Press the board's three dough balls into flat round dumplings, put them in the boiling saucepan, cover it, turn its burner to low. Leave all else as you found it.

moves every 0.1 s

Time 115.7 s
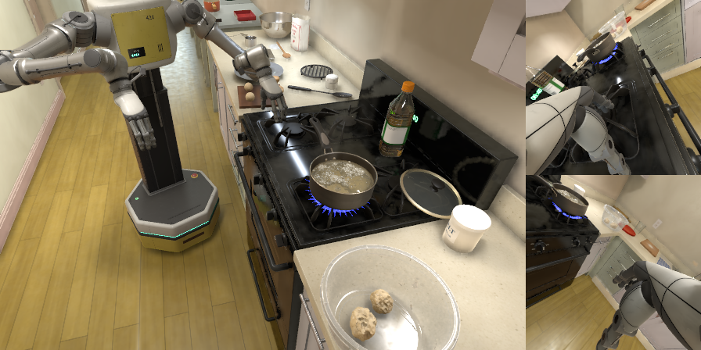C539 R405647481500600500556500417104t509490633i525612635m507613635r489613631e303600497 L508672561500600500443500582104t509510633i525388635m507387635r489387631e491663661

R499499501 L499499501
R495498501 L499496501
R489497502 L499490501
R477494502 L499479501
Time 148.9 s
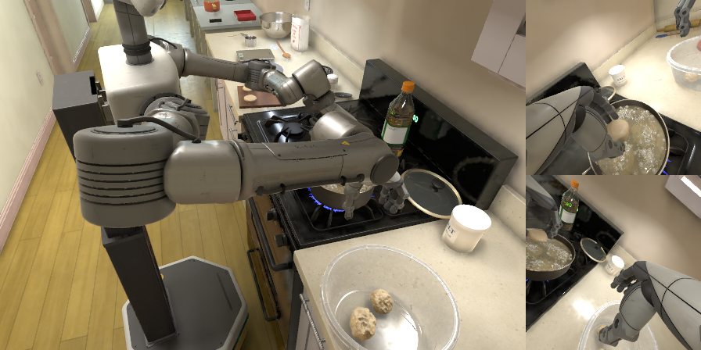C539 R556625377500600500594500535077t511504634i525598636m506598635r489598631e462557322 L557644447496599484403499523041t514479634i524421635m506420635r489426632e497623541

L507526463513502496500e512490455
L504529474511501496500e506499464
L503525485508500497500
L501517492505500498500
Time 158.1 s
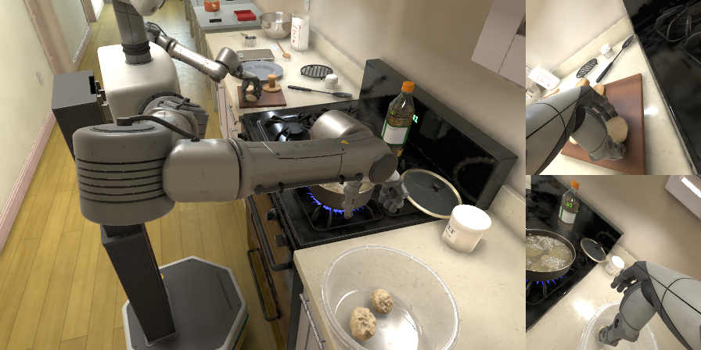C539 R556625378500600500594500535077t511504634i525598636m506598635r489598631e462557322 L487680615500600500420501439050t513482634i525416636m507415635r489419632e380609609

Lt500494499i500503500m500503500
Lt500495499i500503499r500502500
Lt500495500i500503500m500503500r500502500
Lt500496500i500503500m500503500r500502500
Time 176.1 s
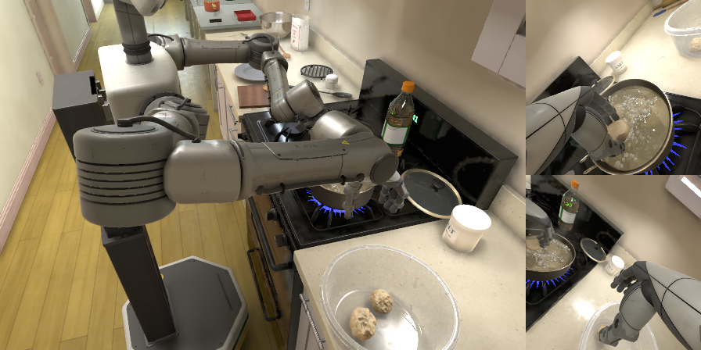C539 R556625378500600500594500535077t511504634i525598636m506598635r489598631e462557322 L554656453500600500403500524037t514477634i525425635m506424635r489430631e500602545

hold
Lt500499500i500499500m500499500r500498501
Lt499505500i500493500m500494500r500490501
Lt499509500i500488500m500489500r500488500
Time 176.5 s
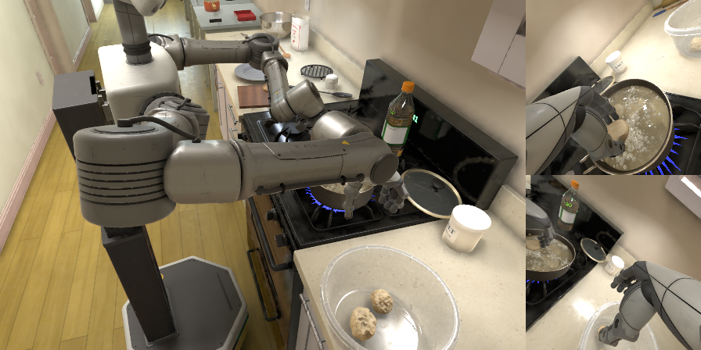C539 R556625378500600500594500535077t511504634i525598636m506598635r489598631e462557322 L555656453500600500403500524042t514479634i525421635m506420635r489424632e500602545

Lt499509500i500489500m500489500r500488500
Li500493500r500489499
hold
hold
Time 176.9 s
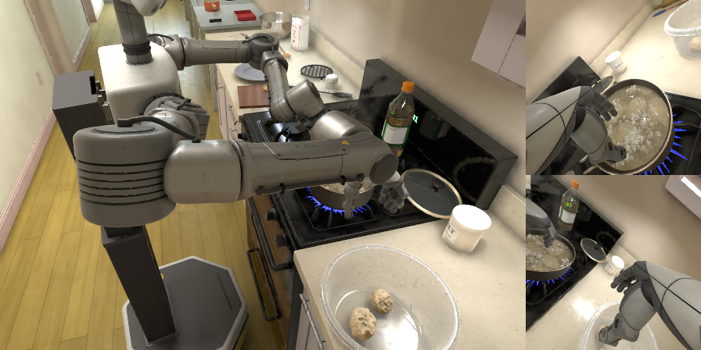C539 R556625378500600500594500535077t511504634i525598636m506598635r489598631e462557322 L554656453500600500403500524059t512486634i525412636m506411635r489411631e500602545

hold
L498495502
L497489504500499500500
R501500503 L494478511500498500500
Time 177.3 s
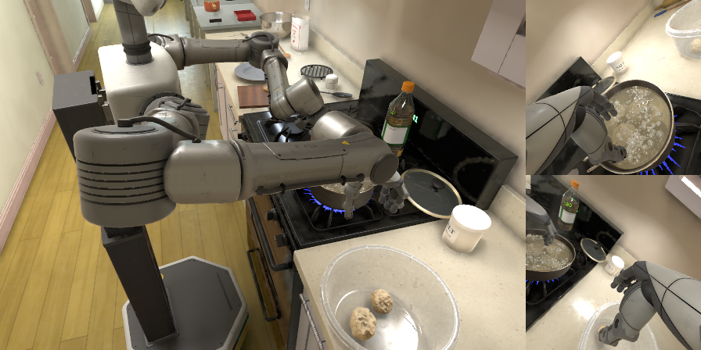C539 R556625378500600500594500535077t511504634i525598636m506598635r489598631e462557322 L554653454500600500403500523059t512487634i525412636m506411635r489411631e500601546

R506501507500501500500 L490468519500496500500
R516504515500503501500 L485467532500495500500e491478527
R525506523501504502500 L480475543500495500500e485481538
R534509530501505503500 L477482552500495500500
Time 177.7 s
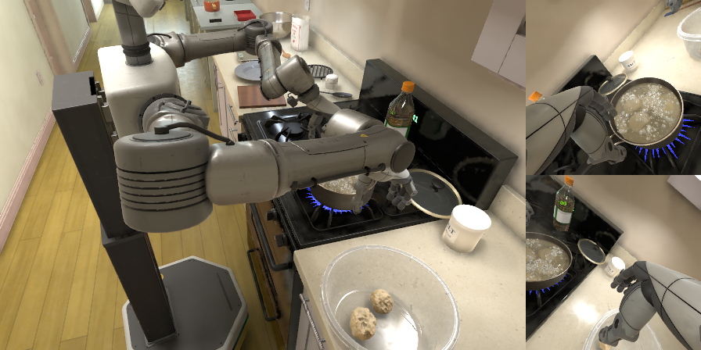C539 R564628384497600501595502531077t511504634i525597636m506598635r489598631e472559323 L548642468501600500401501517059t512487634i525412636m506411635r489410631e496593557

R539510533501506503500 L477485554500495501500
R541511534500506503500 L476488553500495501500
R541512534500506502500 L475491553501495501500
R540512534501506502500e559522522 L474493554501495501500
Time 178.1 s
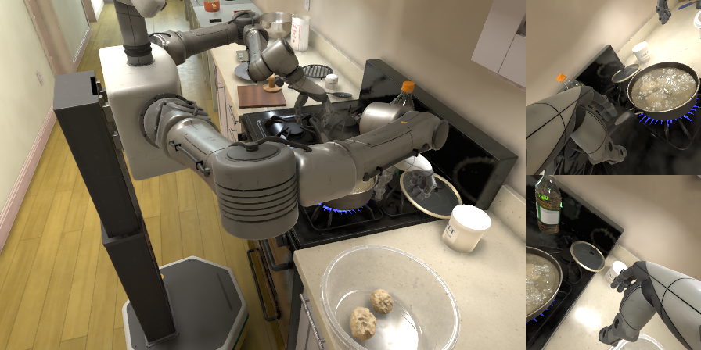C539 R581633398492600503597507523077t511504634i525597636m506598635r489598631e497568328 L539638490501600500401501510059t512487634i525412636m506411635r489410631e485591576

R540511535501506502500 L474494554501495501500
R541510535501506502500 L474494554500495501500
R541512535500506502500 L475495554500495501500e455493540
R541512534500506502500 L475495554500495501500e452491536
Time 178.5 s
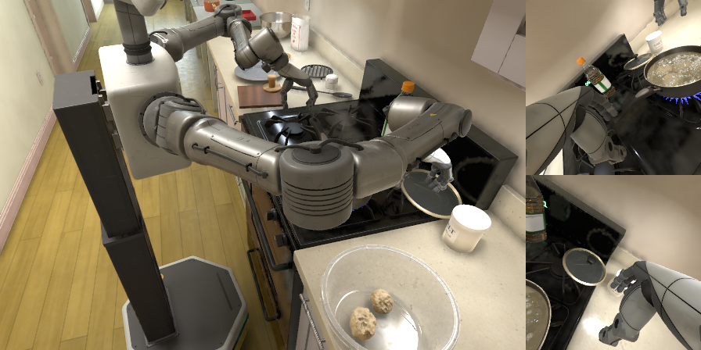C539 R598638413488599505598511515077t511504634i525597636m506598635r489598631e518577340 L529635511501600500400501503059t512487634i525412636m506411635r489410631e468589593

R541511534501506502500 L475496554501495501500e449491534
R541511534501507502500 L476496551500495500500
R541511534501506502500 L478495547500495500500
R541512534501506502500 L482496537500496501500
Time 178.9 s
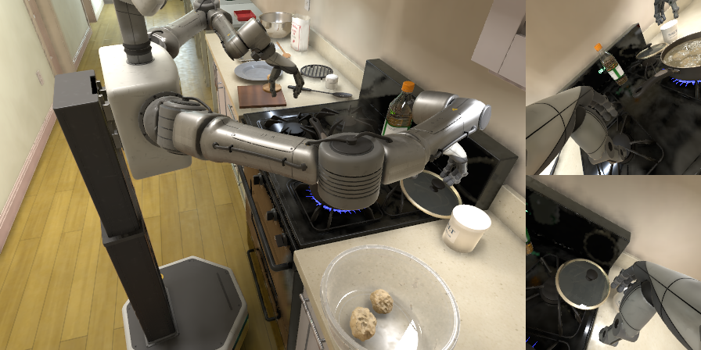C539 R615643427483598508598516506077t511504634i525598636m506598635r489598631e535584357 L520634532501600500400501496059t512487634i525412636m506411635r489410631e446586605

R541512534501506502500 L488497525e477514510
R539511532500506502500 L494499512e492522504
R536510529500506501500 L497500505e499518501
R528506522500504500500 Le502506499
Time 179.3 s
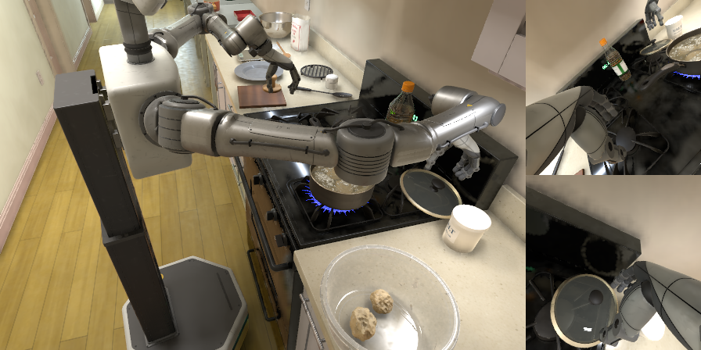C539 R631648440480597511598521498077t511504634i525598636m506598635r489598631e546590378 L518634536500600500400500495059t512487634i525412636m506411635r489410631e439591608

R517504513500503500500
R508500505
R502499501
hold
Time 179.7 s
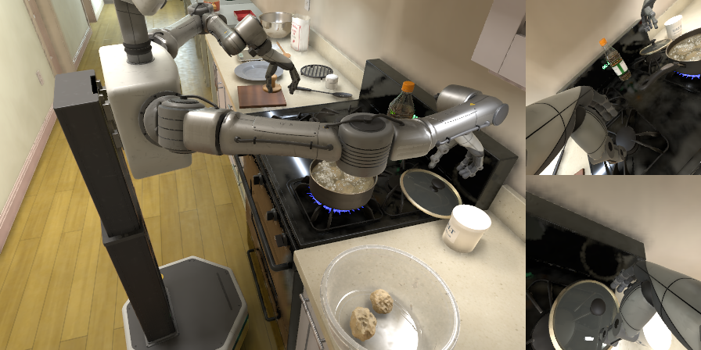C539 R634649443480597511598521497077t511504634i525598636m506598635r489598631e548592386 L517633536500600500400500495059t512487634i525412636m506411635r489410631e439591608

L499500500500499500500
hold
hold
hold
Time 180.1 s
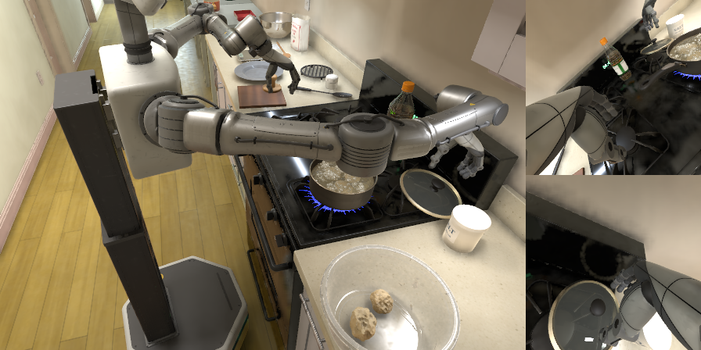C539 R635649443480597511598521497077t511504634i525598636m506598635r489598631e548592386 L517634536500600500400500494059t512487634i525412636m506411635r489410631e440591608

hold
hold
R498498500
L499499500
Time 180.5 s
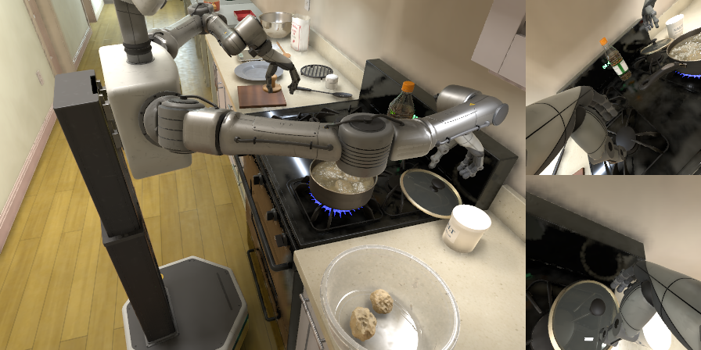C539 R634649443480597511598520497077t511504634i525597636m506598635r489598631e548592386 L517634536500600500400500494059t512487634i525412636m506411635r489410631e440591608

hold
hold
R500504501t501504500i500499500m500498500r500498500
R502511502t501506501i500497500m500495500r500495500
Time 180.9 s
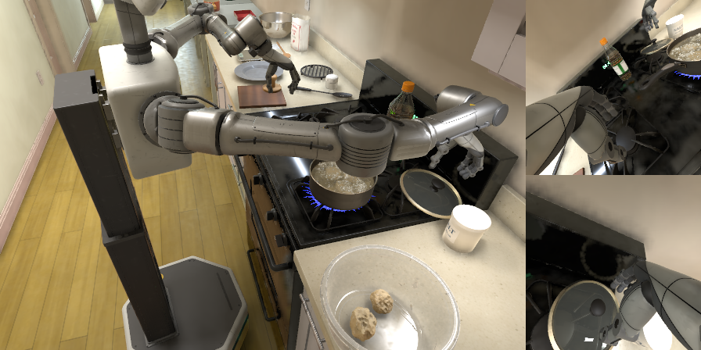C539 R635650443480597511598521497075t511506634i525597636m506597635r489597631e549592387 L517633536500600500400500494059t512487634i525412636m506411635r489410631e440591608

R504524505501500499500m500495500r500495500
R505533508t501505500i500496500m500495500r500495500
R501536507i500497500m500495500r500495500
R497531506i500496500m500495500r500495500
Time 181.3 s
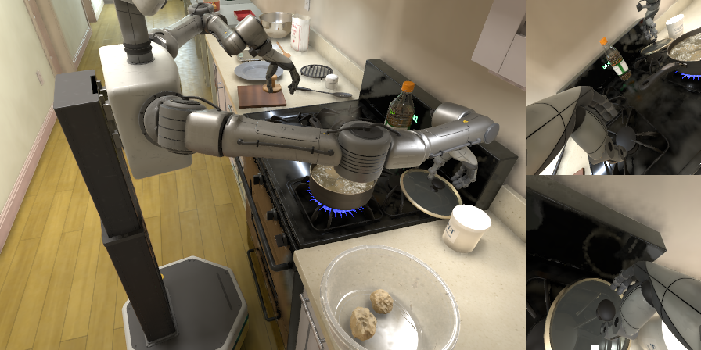C539 R637663445480597512598520497063t512512634i525593636m506590635r489591631e549599391 L518634536500600500400500494059t512487634i525412636m506411635r489410631e440591608

R495522503t501504500i500496500m500495500r500495500
R494514502i500496500m500495500r500495500
R496506501t501504500i500496500m500495500r500495500
Rt501504500i500495500m500495500r500495500
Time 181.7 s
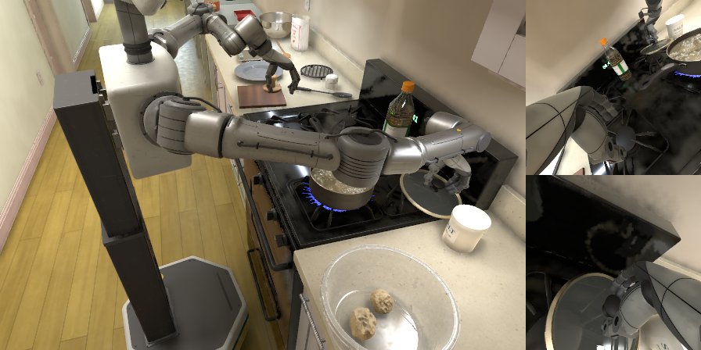C539 R635669446481597512598520497054t513516634i525588636m506584635r489584631e549602390 L517633536500600500400500494059t512487634i525412636m506411635r489410631e440591608

Rt501504500m500495500r500495500
Rt501504500i500495500m500495500r500495500
Rt501504500i500495500m500495500r500495500
Ri500494500m500495500r500495500
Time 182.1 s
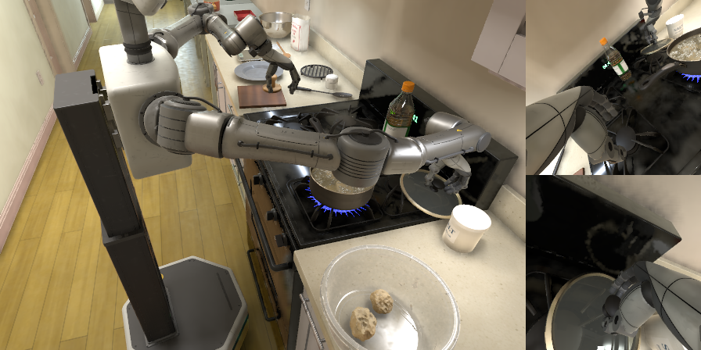C539 R636669446481597512598520497043t514521634i525582636m506578635r489578631e549602391 L518634536500600500400500494059t512487634i525412636m506411635r489410631e440591608

Rt501503501i500494500m500495500r500495500
Rt501503501i500494500m500495500r500495500
Rt501504500i500494500m500495500r500495500
Rt501506500i500494500m500495500r500495500
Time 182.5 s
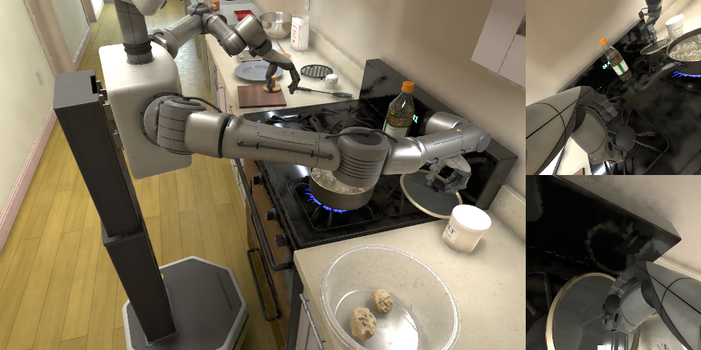C539 R636669446481597512598520497033t514524634i525574636m506572636r489572631e549602391 L517634536500600500400500494059t512487634i525412636m506411635r489410631e440591608

Rt500501500i500494500m500495500r500495500
Ri500494500m500500499r500495500
Ri500493499m500501499r500495500
Rt501506499i500497499m500498499r500496500
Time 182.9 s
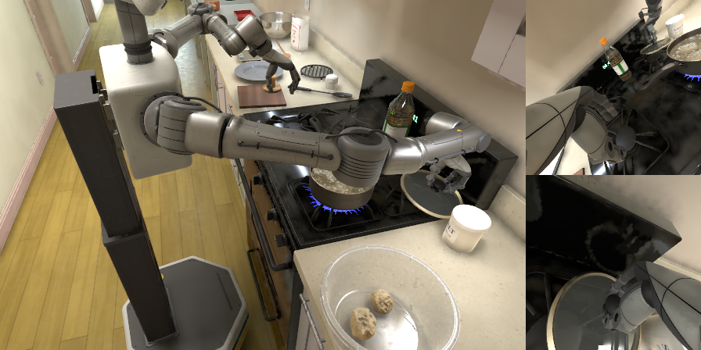C539 R636669446481597512598520497030t514524635i525568636m506572635r489566631e549602391 L518634536500600500400500494059t512487634i525412636m506411635r489410631e440591608

Rt501511498i500496498m500496499
Rt501511498
Rt501509498i499495498m500496499
Rt500507498
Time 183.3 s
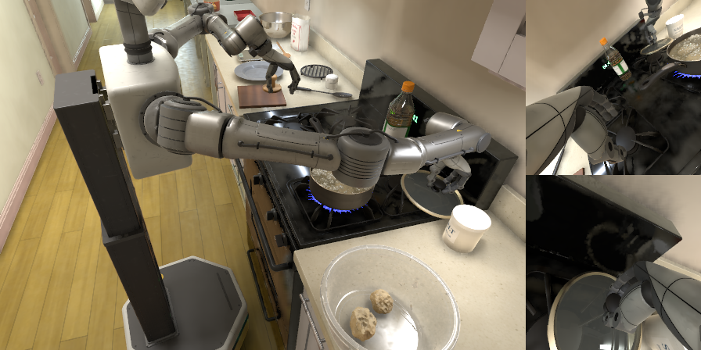C539 R636669446481597512598520497025t515528634i525569635m506570635r489564631e549602391 L518634536500600500400500494059t512487634i525412636m506411635r489410631e440591608

Rt500507499i499494499
R499496501t500507499
Rt500507499
Rt500507498
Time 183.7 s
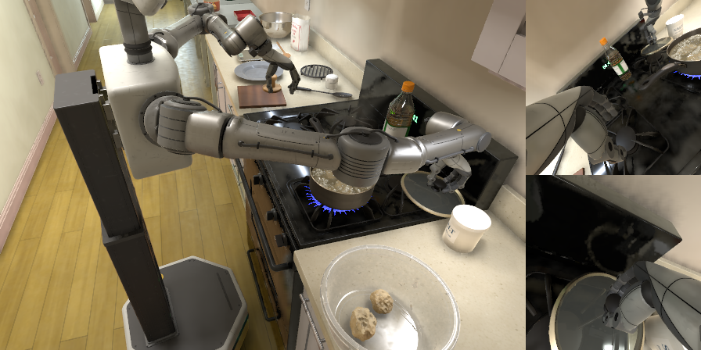C539 R636669446481597512598520497025t515527634i525569635m506569635r489564631e549602391 L518634536500600500400500494059t512487634i525412636m506411635r489410631e440591608

Rt500508498
Rt500508498
R497494499t500508498
R496488499t500508498
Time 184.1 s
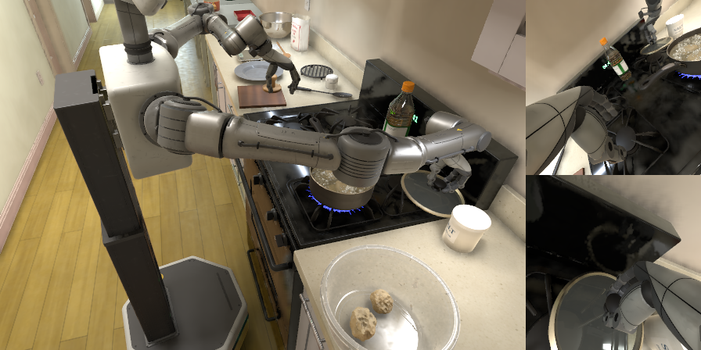C539 R636668446481597512598520497025t515528634i525569635m506569635r489564631e549602391 L518634536500600500400500494059t512487634i525412636m506411635r489410631e440591608

R494478499500500499500t500507498
R490468500499500498500t499507499
R486456500496500496500t499508499i499494498m500497499
R480448501493500494500t499508499
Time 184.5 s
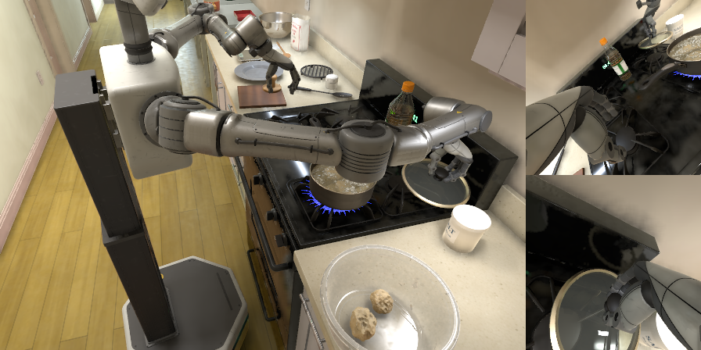C539 R632655446485599508599515496023t515529634i525567635m506569635r489564631e548595386 L518634536500600500400500494059t512487634i525412636m506411635r489410631e440591608

R474446502491499493500t499509498i499494498m500496499
R468449502491499492500t499509498i499495499r500499500
R460459502492500494500t499509498
R451474502t499511498i499494499m500495499r500498500
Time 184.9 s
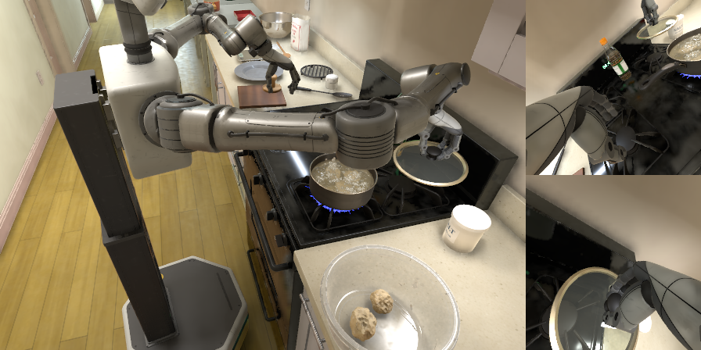C539 R619637446495600497600504495022t515529634i524567635m506568635r489564632e545580378 L517634536500600500400500494059t512487634i525412636m506411635r489410631e440591608

R444489502498500500500t499511497
R441498501t499511497m500495498
R440501500t499511497
R439502501t499511497
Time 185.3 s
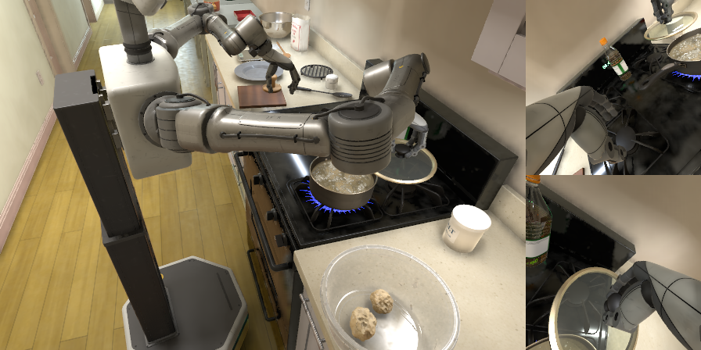C539 R595637446496600497600504495022t515529634i524566635m506568635r489563632e540576368 L518634536500600500400500494059t512487634i525412636m506411635r489410631e440591608

R439502502t499511497i500495498
R439502502t498511497
R442502501t498511498
R446502501t498511498e498495500
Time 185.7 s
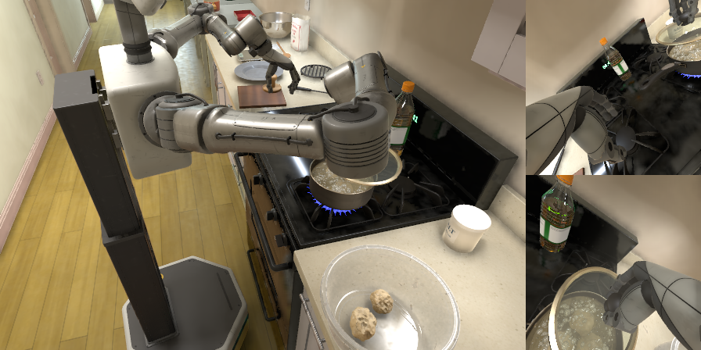C539 R572638447496600497600504495021t515529634i525566635m506568635r489563632e537574363 L517634536500600500400500494059t512487634i525412636m506411635r489410631e440591608

R456501501t498510498i499496499e499495501
R469500501t498511497r500498499e501498504
R482500501t498511497e502500503
R492499501t498511497e502500503
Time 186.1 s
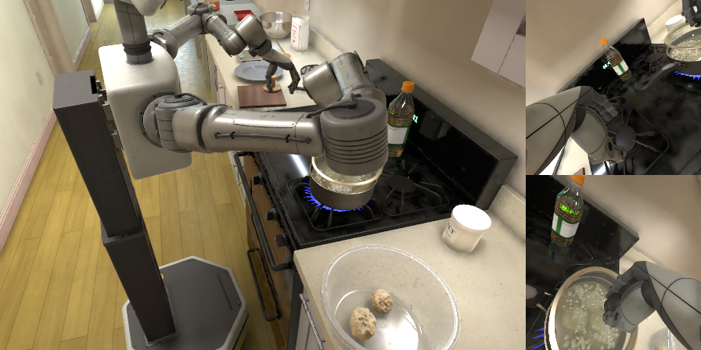C539 R561639447495600497600504495022t515529634i525566635m506568635r489563631e536572363 L517633536500600500400500494059t512487634i525412636m506411635r489410631e440591608

Rt498510498e501500502
Rt497510498
Rt497510498
Rt497511497
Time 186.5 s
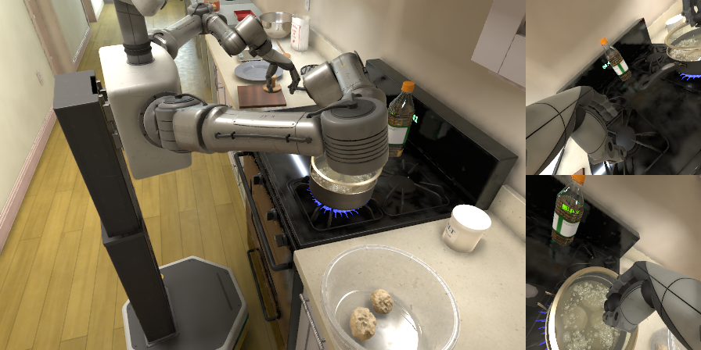C539 R561639447495600497600505495022t515529634i525566635m506568635r489563631e536572364 L518634536500600500400500494059t512487634i525412636m506411635r489410631e440592608

Rt497511497
Rt497511497
Rt497510497
R499500500t497510498
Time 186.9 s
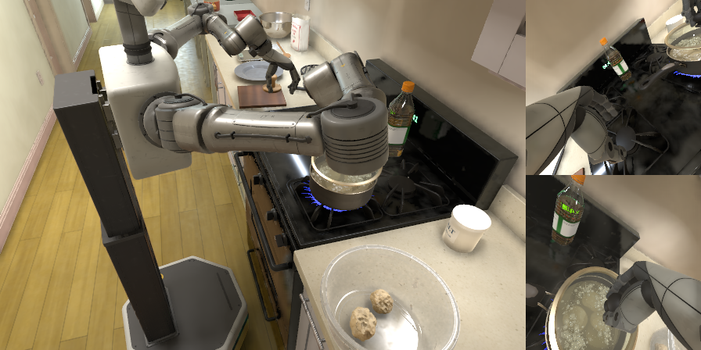C539 R561639447495600497600505495022t515529634i525566635m506568635r489563631e536572364 L518634536500600500400500494059t512487634i525412636m506411635r489410631e440592608

Rt497510498
Rt497510498
Rt497511497i500496499
R498498500t496511497
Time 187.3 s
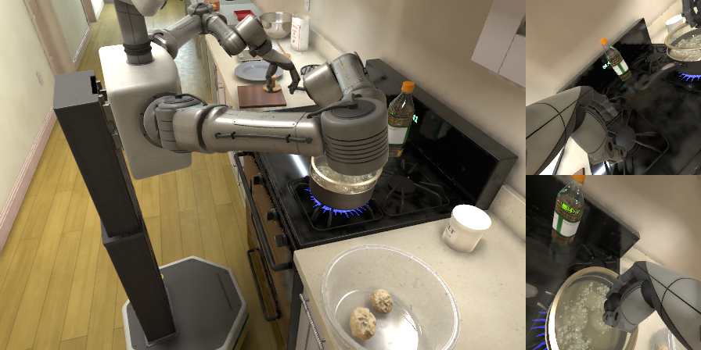C539 R561640447495600497600505495022t515529634i525566635m506568635r489563631e536572364 L518634536500600500400500494059t512487634i525412636m506411635r489410631e440592608

R498499500t496511497m500495498
R498502501499500501500t496510498
R498506502497500502500t496510498
R498510503496500502500t496510498
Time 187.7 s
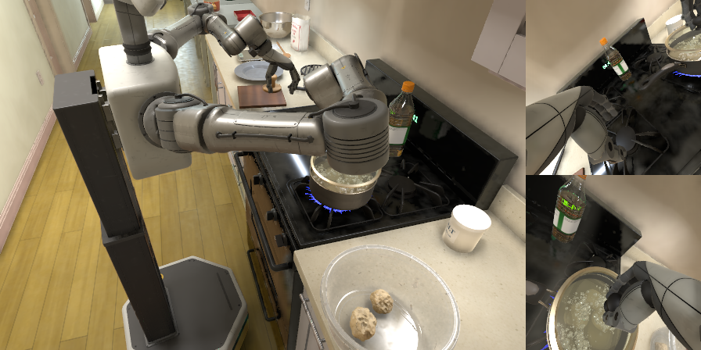C539 R561642447493600494600507495022t515529634i525566635m507568635r489563631e537573365 L517634536500600500400500494059t512487634i525412636m506411635r489410631e440592608

R497512503495500502500t496511497i499497499
R497510502t496510497
R498508501t496510497
R498507500t496510497i499496499
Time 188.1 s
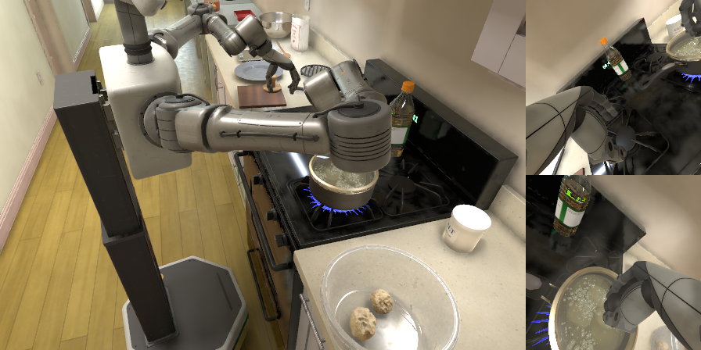C539 R560646448491599490600508495021t515529634i525566635m507568635r489563631e540575368 L518634536500600500400500494059t512487634i525412636m506411635r489410631e440592608

R498506499t496510498
Rt496510498
R499499500t496510498r500498499
Rt496510497
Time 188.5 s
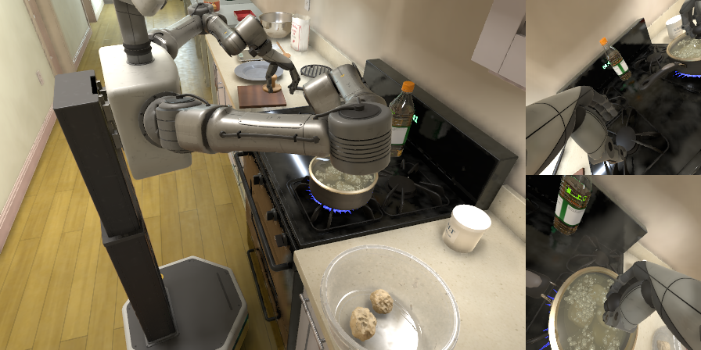C539 R560648448491599491600508495022t515529634i525566635m507568635r489563631e540576369 L518634536500600500400500494059t512487634i525412636m506411635r489410631e440592608

Rt496510497
R499499500t497508498i500497499m500496498
Rt499503500i500499500m500499500r500499500
Rt500499500i500501500m500501500r500501500
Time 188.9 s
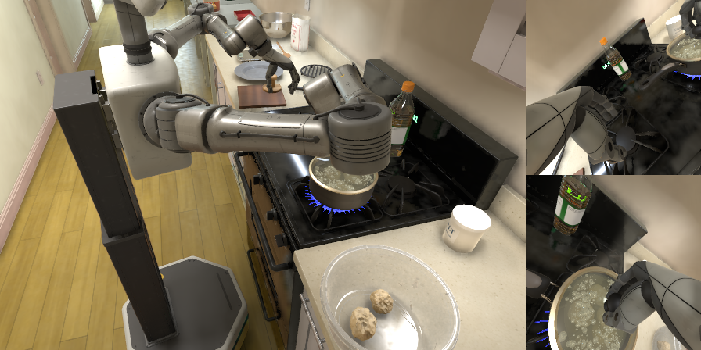C539 R560648448491599491600508495023t515528634i525566635m507568635r489563631e540576369 L517634536500600500400500494059t512487634i525412636m506411635r489410631e440592608

hold
Rt500499500i500501500m500501500r500502500
Rt500499500i500501500m500501500
Rt500497500i500503500m500503500r500504500
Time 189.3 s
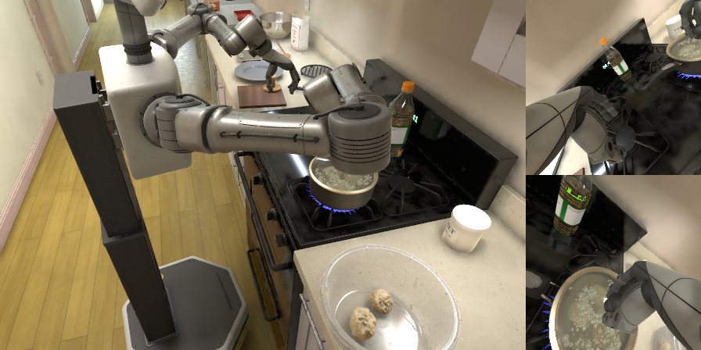C539 R560648448491599491600508495026t515527634i525568635m507570635r489565631e540576369 L517634536500600500400500494059t512487634i525412636m506411635r489410631e440592608

Rt499494500i500510500m500509500r500506499
Rt499492500i499514500m500512500r500512499
Rt498491500i500514500m500512500r500516500
Rt499492500i500511500m500509500r500513501
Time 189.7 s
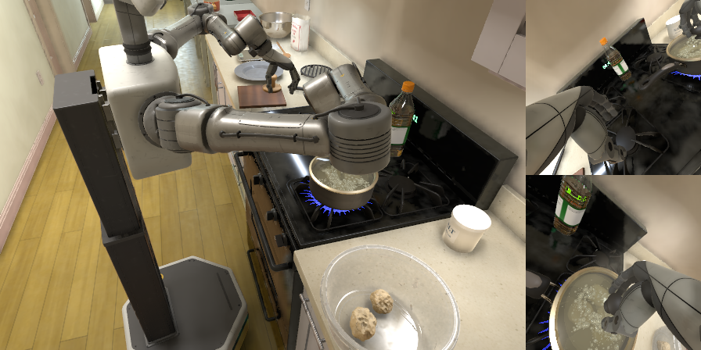C539 R560648448491599491600508495049t513518634i525583635m507583635r489579631e540576369 L517634536500600500400500494059t512487634i525412636m506411635r489410631e440592608

Rt499495500r500511501
Rt500498500i500502500r500506500
hold
R498498500
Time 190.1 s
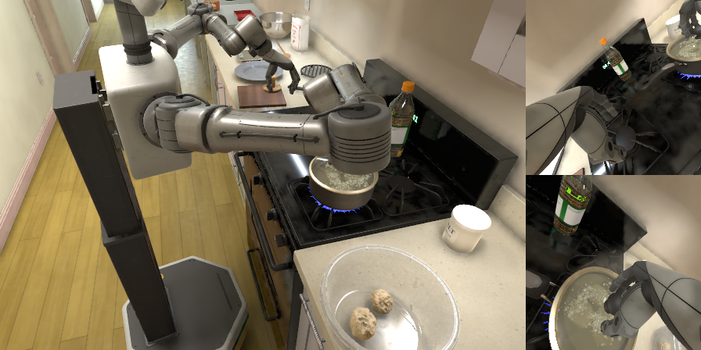C539 R560648448491599491600508495056t513515634i525587635m507586635r489587631e540576369 L517634536500600500400500494059t512487634i525412636m506411635r489410631e440592608

R498494499501500499500
R498487499503500498500
R498477499505500496500
R498471499506500494500
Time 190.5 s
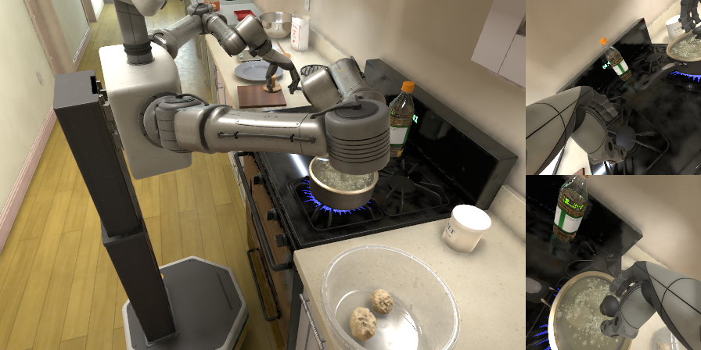C539 R560642448495600495600504495055t513515634i525587635m507586635r489587631e538574366 L518634536500600500400500494059t512487634i525412636m506411635r489410631e440592608

R498474499505500495500
R498482499504500496500
R499491499
hold
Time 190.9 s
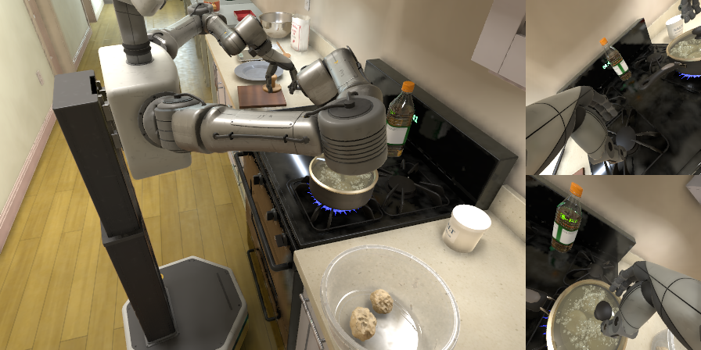C539 R560636448500600500600500495055t513515634i525587635m507586635r489588631e535571363 L517634536500600500400500494059t512487634i525412636m506411635r489410631e440592608

R499499500
hold
R498499500
hold
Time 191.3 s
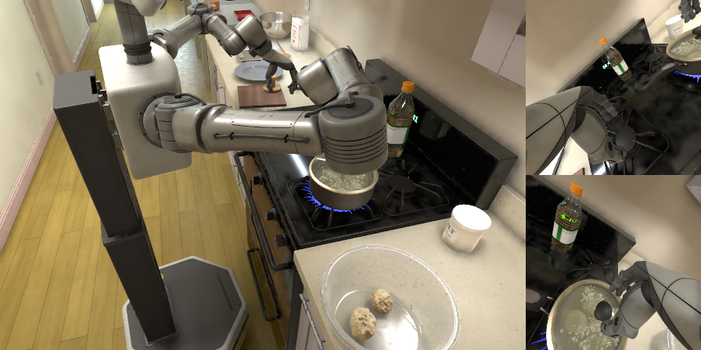C539 R560636448500600500600500495055t513515634i525587635m507586635r489588631e535571363 L517634536500600500400500494059t512487634i525412636m506411635r489410631e440592608

hold
hold
B498500498
B491499493
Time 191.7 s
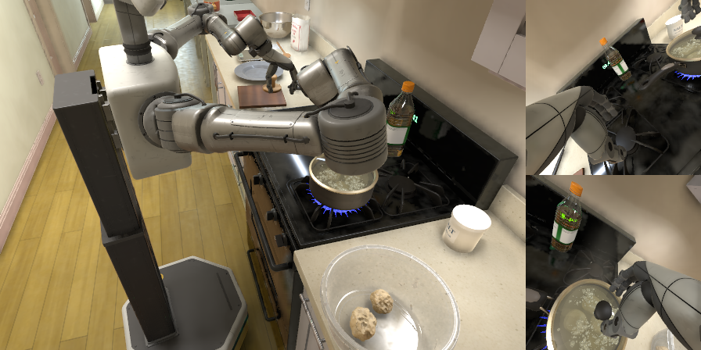C539 R560636447500600500600500495055t513515634i525587635m507586635r489588631e535571362 L518634536500600500400500495059t512487634i525412636m506411635r489410631e440592608

B481498486
B470497478
B460497471
B451496465
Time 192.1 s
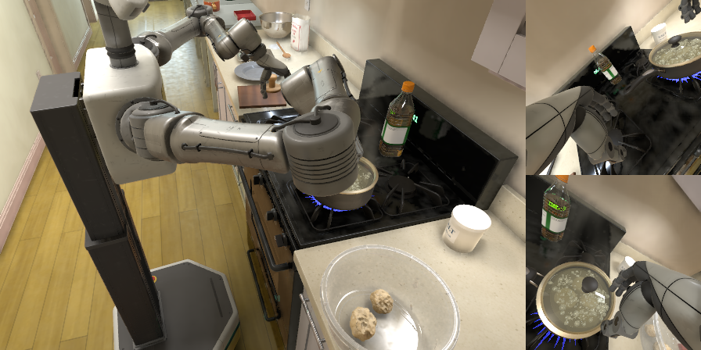C539 R547636431500600500599500488055t513515634i525587635m507586635r489588631e520571350 L511634522500600500400500501059t512487634i525412636m506411635r489410631e439591601

B443496459
B437496454
B432496450
B430496449
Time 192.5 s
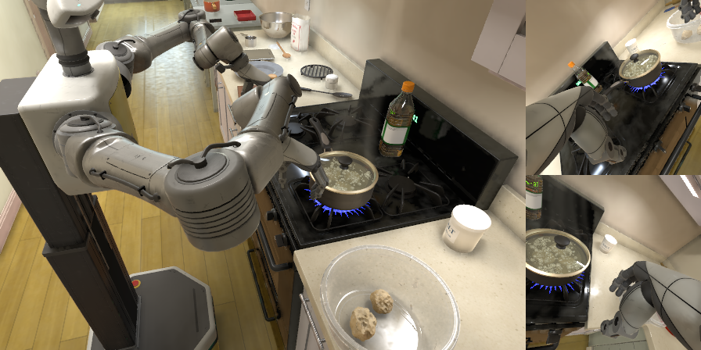C539 R519636401500600500597500475055t513515634i525587635m507586635r489588631e483571326 L495634497499600500401500515059t512487634i525412636m506411635r489410631e434591585

B428496447
B428496447
B430496448
B433496451
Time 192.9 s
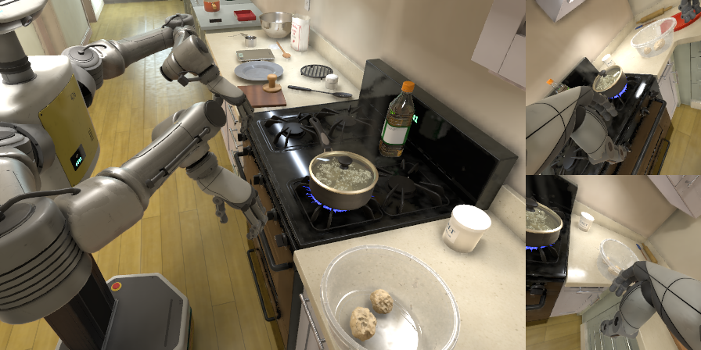C539 R483636373500600500592500461055t513515634i525587635m507586635r489588631e437571304 L474633471500600500404500529059t512487634i525412636m506411635r489410631e427592567

B437496454
B444496459
B452496465
B461497471
